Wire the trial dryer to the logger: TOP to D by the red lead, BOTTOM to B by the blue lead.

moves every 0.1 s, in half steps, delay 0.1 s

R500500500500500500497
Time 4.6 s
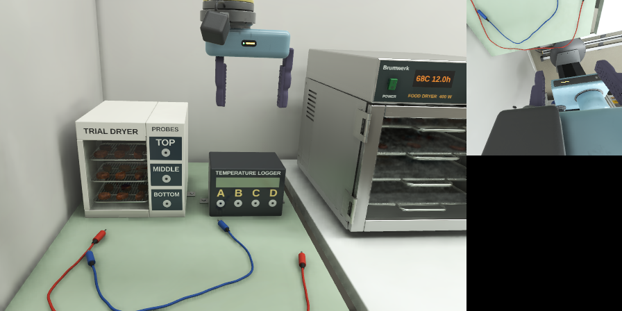C519 R498522368499600499600501510072e539429310

R491508502503498500500
R477520503506496501491
R460538503510492503500
R442554504514486505492
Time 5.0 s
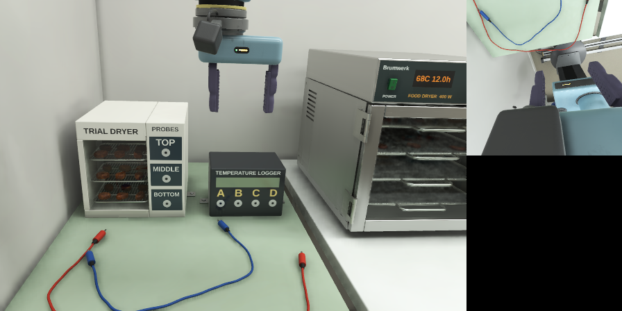C519 R494525368499600502599501512062e537430311

R428564505518484507500
R422568507519484505491
R419572506519484505500
R418574508520482507491
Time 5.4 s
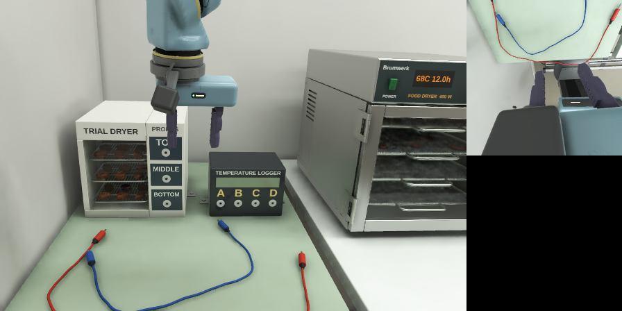C519 R477541370493598516597502525046e524437318

R418572508520482507500
R418570505520482507492
R419572506520482507500
R418576508520484507494
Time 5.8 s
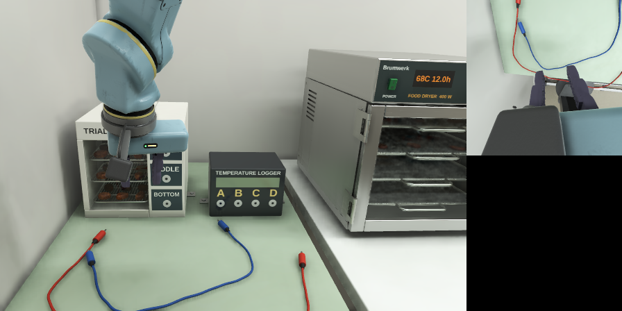C519 R459557371485594530592502539032e506447320

R424578513518486507500
R432582517515488503500
R447580523512490503500
R459574526508494504500
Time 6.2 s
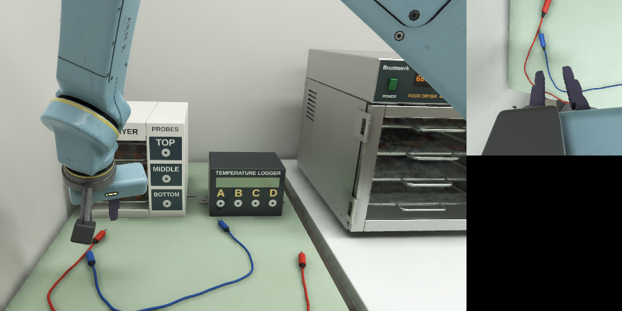C519 R444575374479590538588500548027e487463319

R474562525504498502500
R487542520503500500497
R494522512
R498506504500500500500
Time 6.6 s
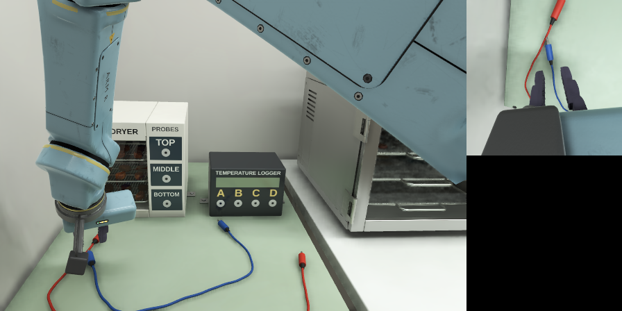C519 R440585378478589540587500549024e481473321

R500500500
hold
hold
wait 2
R499510506
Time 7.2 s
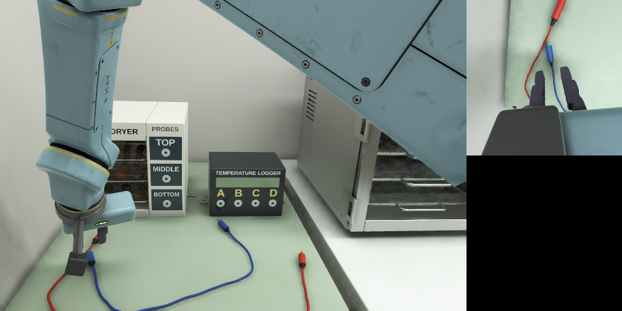C519 R440585378478589540587500549024e481473321

R497522510
R494534515
R493540518
R493540518
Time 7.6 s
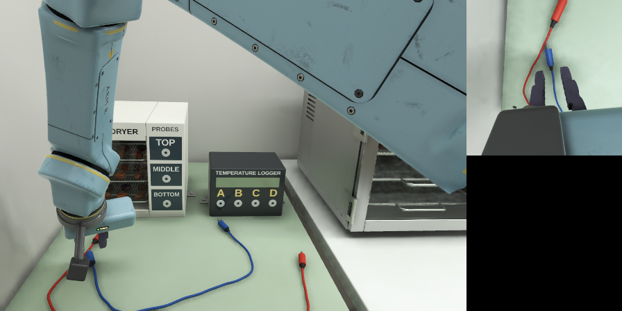C519 R439589380478589539587500549024e480477323

R494534515
R496526511
R498516507
R500506503
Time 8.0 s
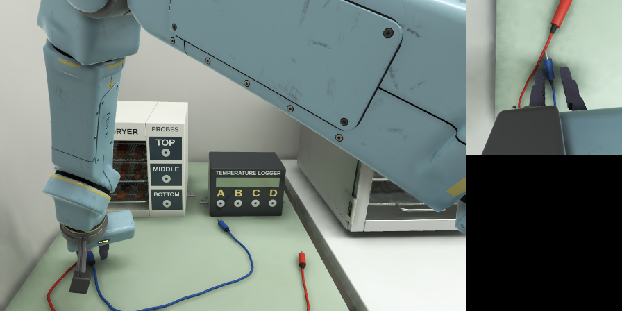C519 R438597384478589539587500549024e478484327

hold
R500500500500500500476
hold
hold
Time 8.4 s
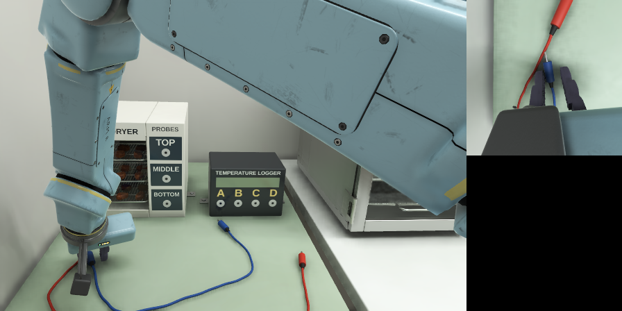C519 R438597384478589539587500549021e478485327

hold
hold
hold
hold
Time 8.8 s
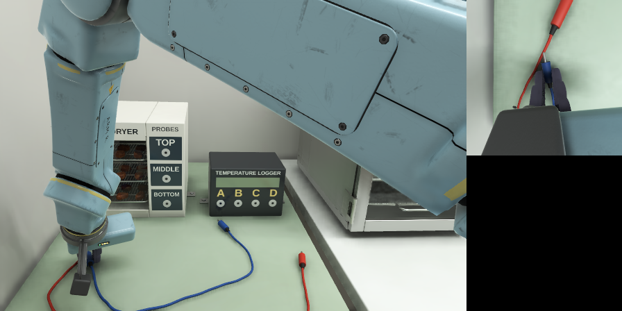C519 R438597384478589539587500549011e478485327

hold
R502484503500502500500
R510470510500504500500
R529472528500512500500
R549484548500522500500
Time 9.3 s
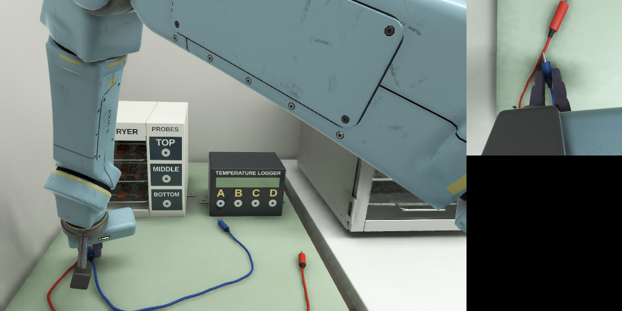C519 R440593386479589540589500546011e481482328

R563492563500530500500
R571498569501534502500
R573502573500534500500
R567500572500530500500
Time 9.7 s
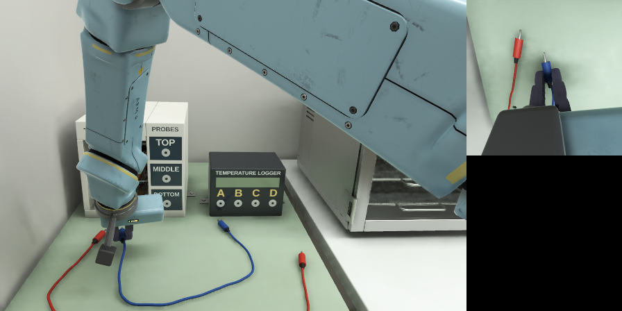C519 R454592399488589544597500525011e486482335

R551500570500524500500
R530504563500516500500
R512504549
R503500530
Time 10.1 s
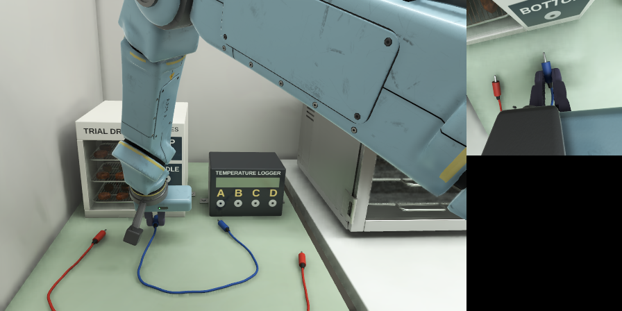C519 R463592414495589545600500509011e491487343

R498500514
R499500506
hold
hold
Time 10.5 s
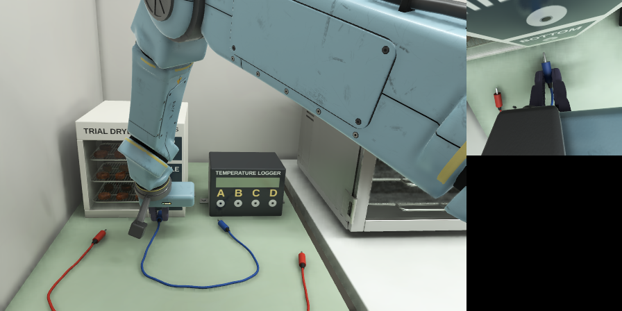C519 R463593417495589545600500510011e492488344

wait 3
R501498502
R505496504
R506494505
R506494505
R508494507499500498500
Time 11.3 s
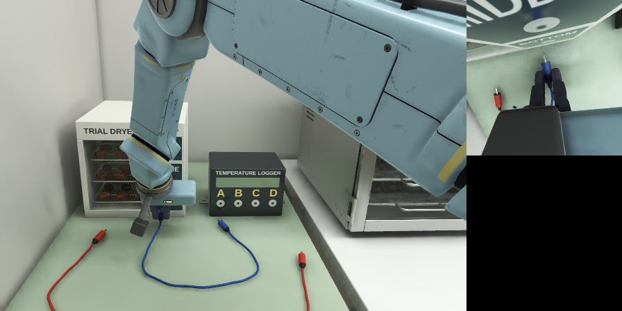C519 R464592418495589545600500510011e493487345

R508494507
R506496508
R503498508
R502498509
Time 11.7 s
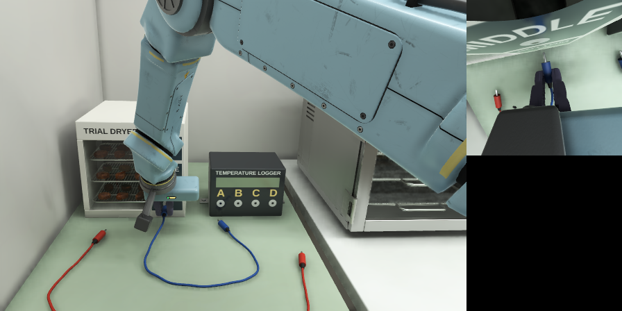C519 R465590419496589545600500510011e494487346

R500498510
R501500512
R500500513
R500500513
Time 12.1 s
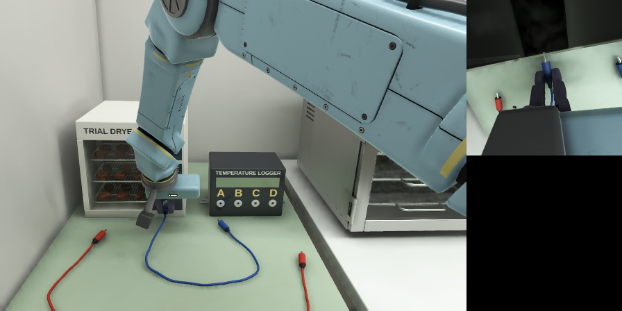C519 R466590421496589544600500510011e496487347

R499500516
R499500516
R499500518
R499500521
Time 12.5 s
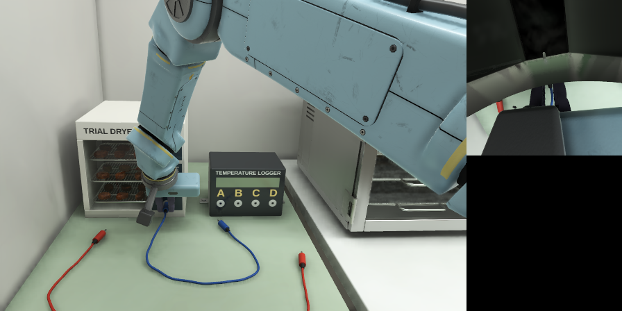C519 R465590423496590544600500509011e496489348

R498498524
R499498518
R499498518
hold
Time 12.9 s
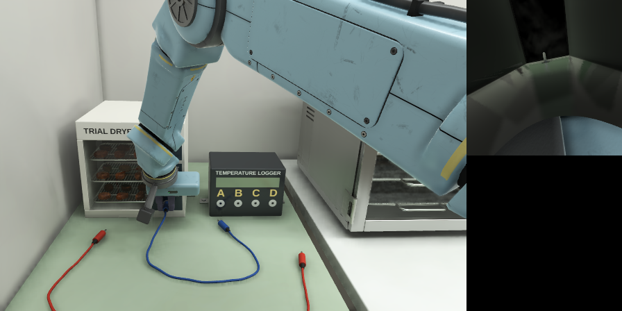C519 R465590424496590543600500509011e497490350

hold
R500498507
R502498499
R502498496
hold
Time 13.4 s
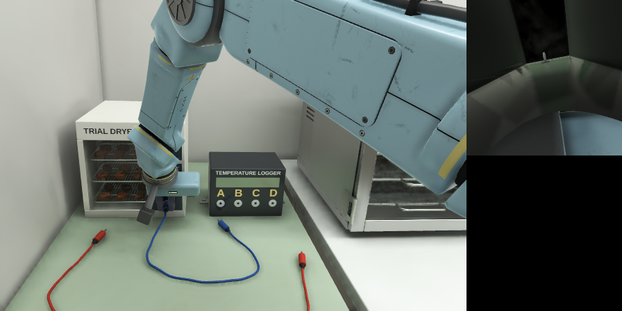C519 R465590424496590544600500510011e497489349

hold
R500500500500500500500
hold
hold
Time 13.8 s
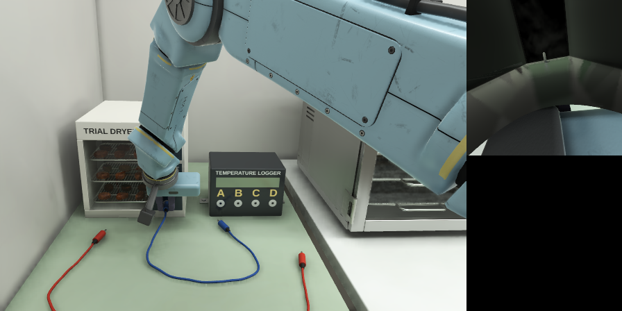C519 R465590424495589544600500510011e497489349

hold
R500500500500500500514
hold
hold
hold
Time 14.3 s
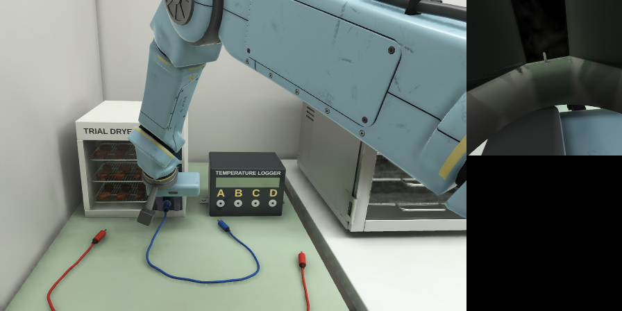C519 R465590424495589544600500510025e497489349

hold
hold
R500484490
R497470480499502498500
R483458465
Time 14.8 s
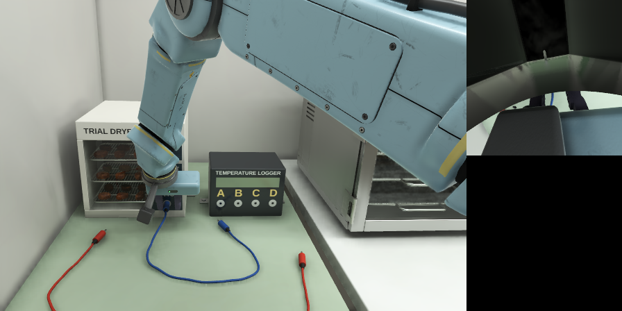C519 R465588422496589544600500510025e497488348

R468462454500502500500
R446480446500504500500
R427506445500506500503
R416518443502508499500
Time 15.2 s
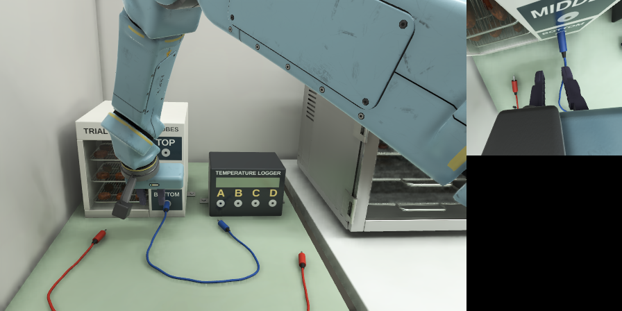C519 R456582412497590544600500507025e491481340

R419516444502508499500
R427514447500506500500
R441512459500504500500
R457508470
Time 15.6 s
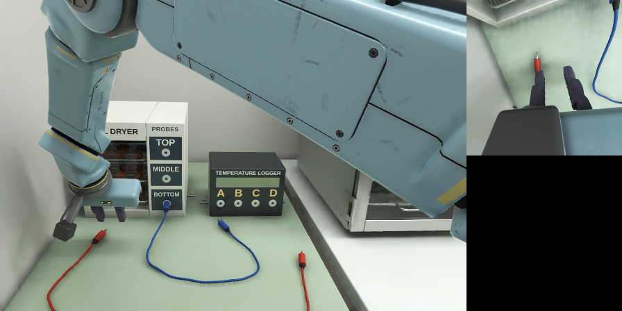C519 R438586399500589545600500502028e477488327

R471506482500502500500
R488504491
hold
hold
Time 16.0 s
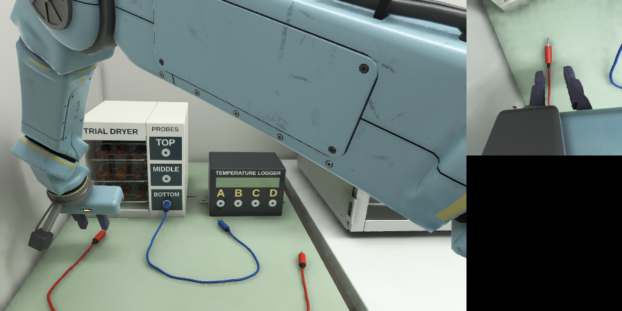C519 R435587397500589545600499501028e475490325

hold
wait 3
R499514508
R498528517501500502500
R499540521
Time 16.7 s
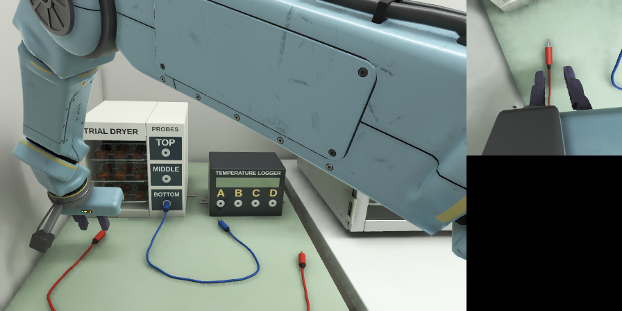C519 R434590398500589545600500501028e475493327

R500542523
R499536518
R497522512
R499510506
